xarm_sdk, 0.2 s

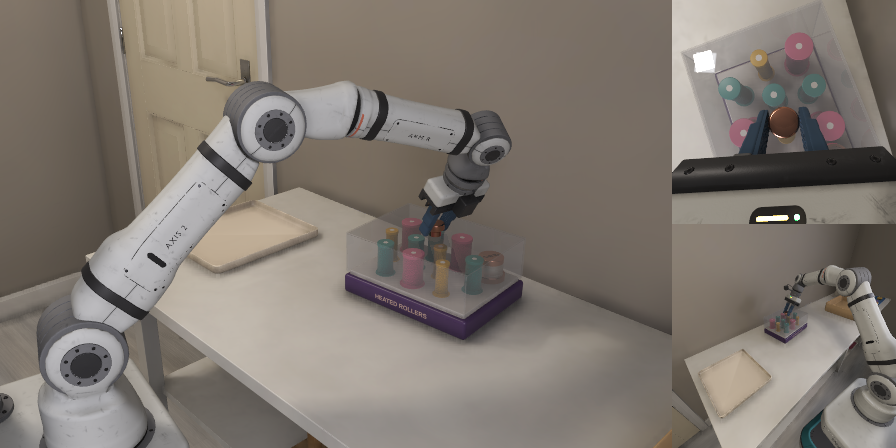R 700 1 145, 1 50 -87, 100 -1 0, 33. Camera -99 -916 676, 49 77 -40, 84 -54 -1
arm.set_servo_cartesian([699.9, 1.5, 144.8, 179.7, -30.0, 89.7])
arm.set_gripper_position(256)

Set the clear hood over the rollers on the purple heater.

arm.set_servo_cartesian([699.8, 0.5, 140.7, 179.7, -30.0, 89.7])
arm.set_gripper_position(209)
